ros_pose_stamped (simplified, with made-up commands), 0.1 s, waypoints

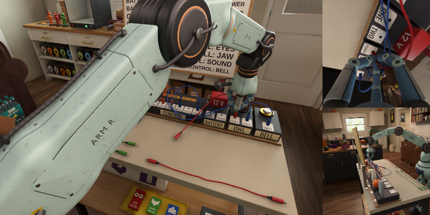R 598 -281 100, 17 0 -99, 98 -5 17, 5, tips 0 -10 147, 9 5 147, -10 6 147. Base. Camera -41 -224 491, 77 30 -56, 36 -93 0
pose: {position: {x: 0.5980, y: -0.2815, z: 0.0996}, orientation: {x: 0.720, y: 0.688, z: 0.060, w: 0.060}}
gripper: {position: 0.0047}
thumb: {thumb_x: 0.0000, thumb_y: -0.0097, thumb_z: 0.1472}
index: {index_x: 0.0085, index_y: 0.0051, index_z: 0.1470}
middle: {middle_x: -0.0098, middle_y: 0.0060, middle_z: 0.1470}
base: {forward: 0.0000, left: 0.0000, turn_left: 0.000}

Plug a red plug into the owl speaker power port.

pose: {position: {x: 0.5958, y: -0.2836, z: 0.0976}, orientation: {x: 0.720, y: 0.688, z: 0.065, w: 0.060}}
gripper: {position: 0.0000}
thumb: {thumb_x: 0.0000, thumb_y: -0.0097, thumb_z: 0.1462}
index: {index_x: 0.0035, index_y: 0.0021, index_z: 0.1470}
middle: {middle_x: -0.0098, middle_y: 0.0060, middle_z: 0.1460}
base: {forward: -0.0004, left: -0.0003, turn_left: 0.000}
